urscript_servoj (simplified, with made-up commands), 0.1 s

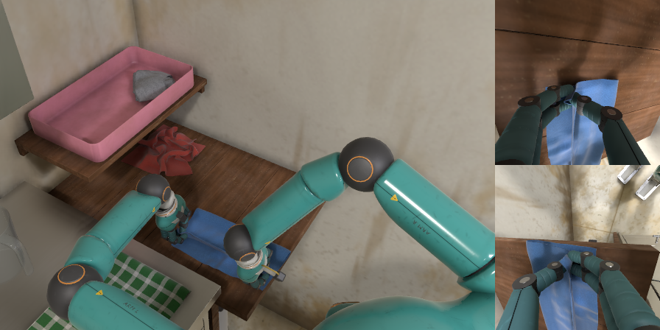R joints 139 3 -124 86 -65 56 141, 428 72 842, 24 -27 -93, -64 68 -36, 0, tips 0 -17 143, 12 -6 144, -12 -5 145. L joints 82 63 -68 84 -92 61 -9, 612 223 851, 25 -26 -93, 64 -68 36, 0, tips 0 -5 142, 12 -14 146, -12 -15 145. Torso joints 444. Base. Camera -221 311 1848, 70 -22 -68, -28 -96 2
right: servoj([2.4215, 0.0473, -2.1627, 1.4933, -1.1357, 0.9854, 2.4563])
right: rq_move(255)
right: set_thumb([0.000, -0.017, 0.143])
right: set_index([0.012, -0.006, 0.144])
right: set_middle([-0.012, -0.005, 0.145])
left: servoj([1.4376, 1.0937, -1.1802, 1.4578, -1.5977, 1.0620, -0.1574])
left: rq_move(255)
left: set_thumb([0.000, -0.005, 0.142])
left: set_index([0.012, -0.014, 0.146])
left: set_middle([-0.012, -0.015, 0.145])
set_torso([0.444])
set_base([0.000, 0.000, 0.0000])

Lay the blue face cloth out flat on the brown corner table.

right: servoj([2.4250, 0.0470, -2.1616, 1.5007, -1.1358, 0.9828, 2.4631])
right: set_thumb([0.000, -0.010, 0.141])
right: set_index([0.012, -0.006, 0.142])
right: set_middle([-0.012, -0.006, 0.142])
left: servoj([1.4356, 1.0991, -1.1802, 1.4679, -1.6000, 1.0609, -0.1524])
left: set_thumb([0.000, -0.008, 0.140])
left: set_index([0.012, -0.009, 0.144])
left: set_middle([-0.012, -0.009, 0.143])
